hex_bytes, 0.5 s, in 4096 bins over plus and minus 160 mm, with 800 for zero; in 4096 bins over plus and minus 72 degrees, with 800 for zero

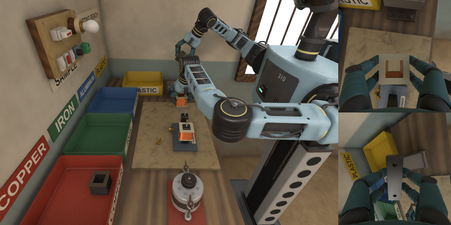R 78 316 972, -46 86 20, 82 50 -26, 23, tips 19 -19 130, 19 20 131, -19 20 131, -19 -19 131. L 74 450 752, -6 91 40, 99 0 14, 48, tips 19 31 131, 19 -33 131, -19 -33 131, -19 32 131. Base. Camera 564, 2 58 81, 100 -4 0

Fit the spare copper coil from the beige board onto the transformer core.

800800800800800800ECF8008008008008008008008008008008008005247CE3B37BF80487FB3D800800800800800800800800800800800800800800800
